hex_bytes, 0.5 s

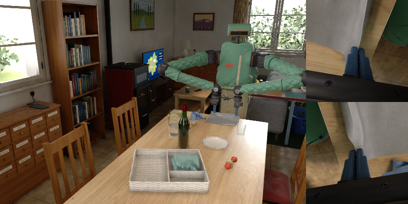R 547 754 2147, 0 100 0, -38 0 -93, 3. L 720 754 2077, 0 100 0, 38 0 92, 2. Base. Camera 811, 0 30 95, 100 0 0

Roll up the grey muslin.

80077C8B6A7C8027FDFFF7FD8848BE5847EE7FEFFF800800800
